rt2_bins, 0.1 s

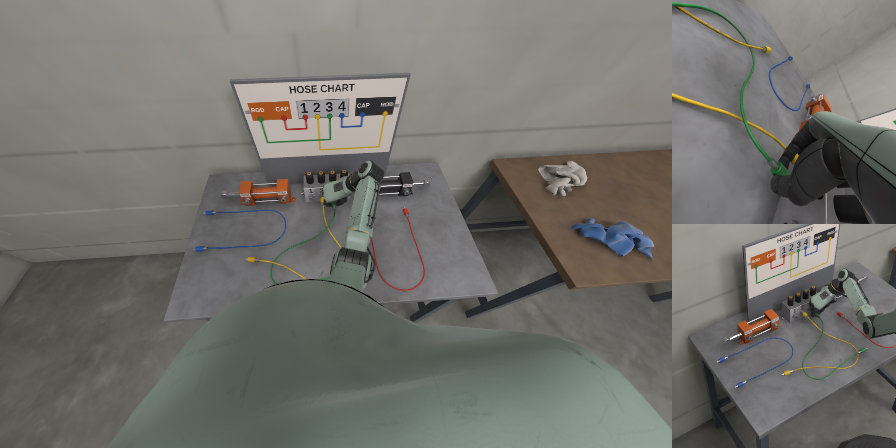R 661 -225 55, 30 -8 -95, 27 96 0, 5, tips 20 40 149, 21 74 150, 8 54 75, -13 52 68. Base. Head -20 57. Camera 95 -24 831, 51 -19 -84, -35 -94 0

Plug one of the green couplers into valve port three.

0 130 127 128 127 126 128 255 128 128 128 128 128 128 128 128 128 128 128 128 128 128 128 128 128
